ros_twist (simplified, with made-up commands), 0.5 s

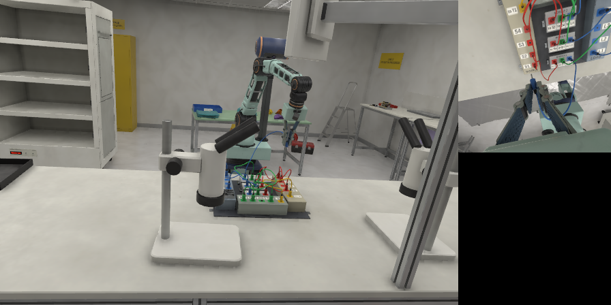R 449 143 255, -26 -1 -97, 7 -100 -1, 12. Base. Camera 1754 -259 606, -95 10 -31, 8 99 8

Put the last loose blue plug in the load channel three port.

twist: {linear: {x: 0.024, y: -0.163, z: 0.012}, angular: {x: 0.09, y: 0.39, z: -1.13}}
gripper: {position: 0.000}
cmd_vel: {linear: {x: 0.000, y: 0.000}, angular: {z: 0.000}}
